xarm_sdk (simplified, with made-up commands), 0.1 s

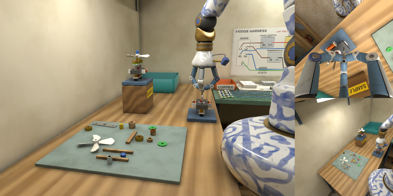R 325 -270 121, 0 0 -100, 87 49 0, 7, tips 0 -12 132, 10 6 132, -10 6 132. Base. Camera 211 558 290, 37 -90 -24, -92 -38 -1
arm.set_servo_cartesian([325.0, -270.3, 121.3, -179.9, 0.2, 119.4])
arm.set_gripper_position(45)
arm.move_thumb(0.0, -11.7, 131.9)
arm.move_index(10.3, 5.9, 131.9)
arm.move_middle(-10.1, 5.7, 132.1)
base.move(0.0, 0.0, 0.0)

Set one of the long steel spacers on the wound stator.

arm.set_servo_cartesian([324.5, -268.9, 116.0, -179.9, 0.2, 119.4])
arm.set_gripper_position(0)
arm.move_thumb(0.0, -6.1, 128.6)
arm.move_index(0.9, 1.2, 125.1)
arm.move_middle(-2.0, 0.9, 126.8)
base.move(0.0, 0.1, 0.0)
